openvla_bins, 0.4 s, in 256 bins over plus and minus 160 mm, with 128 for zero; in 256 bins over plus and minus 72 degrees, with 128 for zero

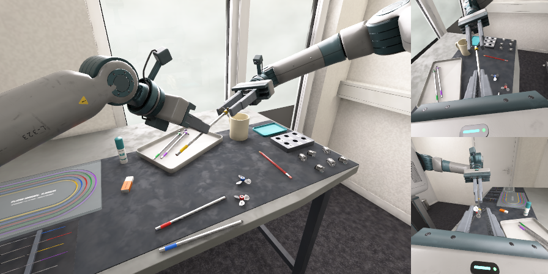R 62 -76 597, -65 54 -54, -68 -9 72, 35. L -8 -24 530, 56 25 79, 75 25 -61, 7. Camera 409, -3 -89 -46

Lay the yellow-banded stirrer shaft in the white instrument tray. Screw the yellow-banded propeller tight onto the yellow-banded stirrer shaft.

127 128 128 74 174 81 58 128 128 128 128 128 128 0
